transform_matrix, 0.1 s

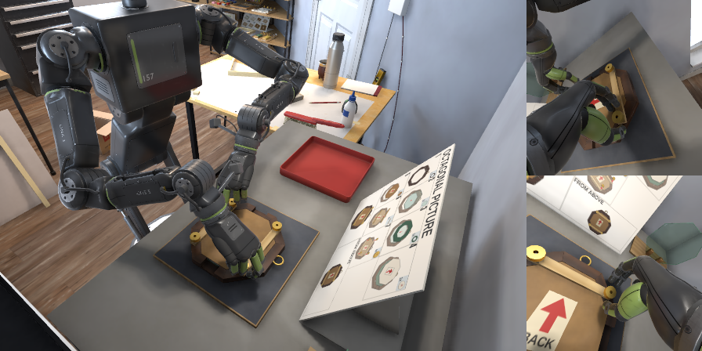R 597 -180 56, 0 1 -100, 100 9 0, 36, tips 15 21 124, 24 72 125, 6 72 125, -10 40 66, -21 39 59. L 435 -59 55, 1 1 -100, -33 95 0, 35, tips 15 -21 124, 24 -72 125, 6 -72 125, -10 -41 65, -21 -40 59. Base. Camera 876 -457 632, -50 59 -64, 75 67 4
right matrix: -0.089 0.996 0.002 0.597 0.996 0.089 0.009 -0.180 0.009 0.003 -1.000 0.056; gripper: 0.036; thumb: 0.015 0.021 0.124; index: 0.024 0.072 0.125; middle: 0.006 0.072 0.125; ring: -0.010 0.040 0.066; little: -0.021 0.039 0.059
left matrix: -0.945 -0.326 0.006 0.435 -0.326 0.945 0.007 -0.059 -0.008 0.004 -1.000 0.055; gripper: 0.035; thumb: 0.015 -0.021 0.124; index: 0.024 -0.072 0.125; middle: 0.006 -0.072 0.125; ring: -0.010 -0.041 0.065; little: -0.021 -0.040 0.059
base: 0.000 0.000 0.000

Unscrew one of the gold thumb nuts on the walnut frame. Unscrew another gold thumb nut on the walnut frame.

right matrix: 0.240 0.971 -0.003 0.597 0.971 -0.240 0.003 -0.179 0.002 -0.004 -1.000 0.055; index: 0.024 0.073 0.126; middle: 0.006 0.073 0.125; ring: -0.010 0.040 0.065
left matrix: -1.000 0.026 0.001 0.436 0.026 1.000 -0.001 -0.058 -0.001 -0.001 -1.000 0.055; gripper: 0.036; thumb: 0.016 -0.021 0.124; index: 0.024 -0.071 0.125; middle: 0.006 -0.071 0.125; ring: -0.010 -0.040 0.065; little: -0.021 -0.039 0.060
